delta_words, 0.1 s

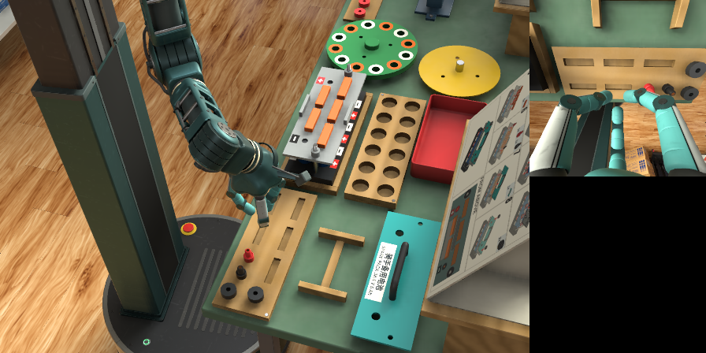R -88 1034 855, 1 100 1, -76 1 -66, 20, tips 0 -18 151, 16 9 151, -16 9 151. Base. Camera 1114, -6 74 67, 100 8 0

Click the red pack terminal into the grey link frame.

R left 17 down 10 near 42 tipnear 1 close 2t500500500i500499501m500500501 B500500500
